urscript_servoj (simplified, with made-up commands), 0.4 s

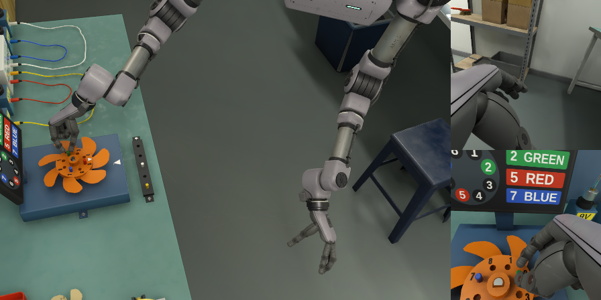R joints -3 41 83 12 -56 98, 468 -616 914, 41 18 -89, 15 -98 -13, 0, tips 14 37 124, 21 58 126, 5 43 72, -11 40 64, -27 37 58. L joints -1 -11 71 117 24 -61, 511 122 751, 63 -32 -71, -49 -87 -4, 96, tips 15 12 123, 26 -105 124, 5 -106 125, -16 -106 122, -40 -102 103. Torso joints 568. Base. Camera 1168 -57 1978, -61 -9 -78, -25 96 8
right: servoj([-0.0469, 0.7210, 1.4460, 0.2138, -0.9714, 1.7074])
right: rq_move(255)
right: set_thumb([0.014, 0.037, 0.124])
right: set_index([0.021, 0.058, 0.126])
right: set_middle([0.005, 0.043, 0.072])
right: set_ring([-0.011, 0.040, 0.064])
right: set_little([-0.027, 0.037, 0.058])
left: servoj([-0.0093, -0.1852, 1.2348, 2.0369, 0.4192, -1.0633])
left: rq_move(0)
left: set_thumb([0.015, 0.012, 0.123])
left: set_index([0.026, -0.105, 0.124])
left: set_middle([0.005, -0.106, 0.125])
left: set_ring([-0.016, -0.106, 0.122])
left: set_little([-0.040, -0.102, 0.103])
set_torso([0.568])
set_base([0.000, 0.000, 0.0000])

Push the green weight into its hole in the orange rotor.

right: servoj([-0.0525, 0.7247, 1.4553, 0.2106, -0.9729, 1.7146])
right: set_thumb([0.015, 0.043, 0.124])
right: set_index([0.020, 0.050, 0.126])
right: set_middle([0.005, 0.043, 0.075])
right: set_ring([-0.012, 0.040, 0.066])
right: set_little([-0.027, 0.037, 0.060])
set_base([0.000, 0.000, -0.0001])
